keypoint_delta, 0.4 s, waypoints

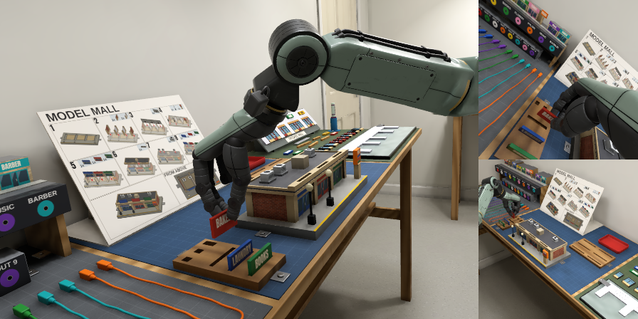R -40 194 540, -3 100 2, -84 -3 54, 1, tips 20 46 149, 31 66 150, 9 66 150, -13 50 68. Base. Camera 281, -2 21 98, 99 10 0

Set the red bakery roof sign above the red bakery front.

R556452560496499502504500497t502514495i499494498m499492497r499502499 B500500500
